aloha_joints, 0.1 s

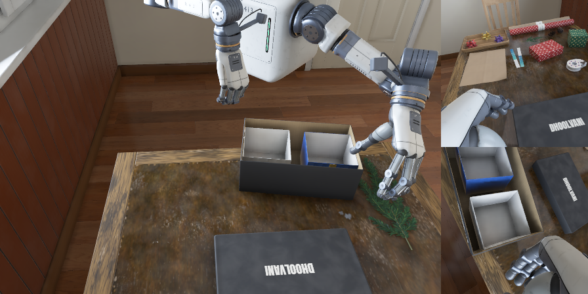R joints 106 2 -89 91 102 -84 17, 331 87 224, -12 -47 -88, 27 83 -48, 16, tips 15 31 124, 21 62 125, 4 62 125, -12 63 122, -27 65 109. L joints -14 65 52 102 62 -86 52, 390 507 243, 34 -32 -88, -59 -80 6, 96, tips 15 12 123, 21 -106 124, 4 -106 125, -13 -107 122, -28 -104 102. Torso joints 507. Camera 960 618 732, -57 -51 -65, -66 75 0
[-0.246, 1.142, 0.911, 1.772, 1.087, -1.508, 0.899, 1.00, 0.015, 0.012, 0.123, 0.021, -0.106, 0.124, 0.004, -0.106, 0.125, -0.013, -0.107, 0.122, -0.028, -0.104, 0.102, 1.851, 0.032, -1.546, 1.590, 1.787, -1.469, 0.297, 0.17, 0.015, 0.031, 0.124, 0.021, 0.062, 0.125, 0.004, 0.062, 0.125, -0.012, 0.063, 0.122, -0.027, 0.065, 0.109, 0.507]

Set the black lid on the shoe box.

[-0.223, 1.136, 0.804, 1.725, 1.008, -1.423, 1.117, 1.00, 0.015, 0.012, 0.123, 0.021, -0.106, 0.124, 0.004, -0.106, 0.125, -0.013, -0.107, 0.122, -0.028, -0.104, 0.102, 1.835, 0.114, -1.578, 1.561, 1.866, -1.525, 0.490, 0.17, 0.016, 0.032, 0.124, 0.021, 0.062, 0.125, 0.003, 0.063, 0.125, -0.012, 0.063, 0.122, -0.027, 0.065, 0.109, 0.507]
